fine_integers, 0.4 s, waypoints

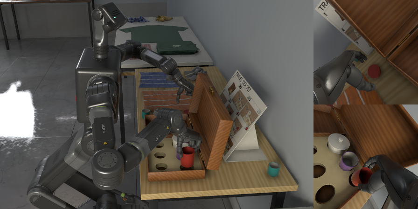R 359 -253 106, 0 0 -100, 85 53 0, 48, tips 15 13 125, 24 75 125, 5 77 125, -10 43 56, -22 42 51. L 433 250 75, 0 0 -100, -97 25 0, 81, tips 15 1 124, 24 -95 126, 6 -95 125, -10 -40 66, -22 -39 60. Base. Camera 169 -1334 870, 6 89 -45, 100 -7 -1
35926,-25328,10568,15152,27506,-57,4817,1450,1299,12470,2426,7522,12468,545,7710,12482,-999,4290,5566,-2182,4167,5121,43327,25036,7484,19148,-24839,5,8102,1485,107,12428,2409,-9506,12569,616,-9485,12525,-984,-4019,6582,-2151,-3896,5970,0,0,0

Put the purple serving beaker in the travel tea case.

35983,-25391,9540,15145,27499,-48,3357,1478,3199,12181,2284,6819,12385,544,6729,12211,-1021,4236,5598,-2129,4124,5162,44155,24832,4936,19677,-24414,-48,8111,1499,58,12432,2406,-9524,12567,613,-9462,12526,-987,-4024,6536,-2142,-3949,5909,-3,0,1
